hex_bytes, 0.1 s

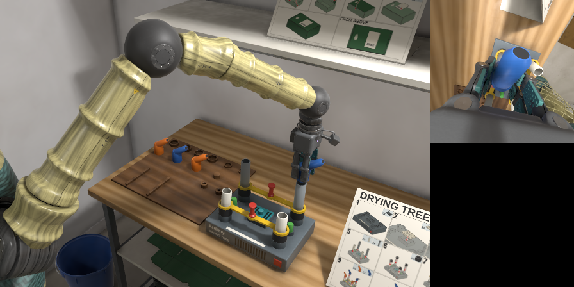R 263 722 979, 0 100 0, -58 0 -82, 38. Camera 988, 0 54 84, 100 0 0

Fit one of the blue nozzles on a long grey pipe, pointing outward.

7F980581A800800800BB5
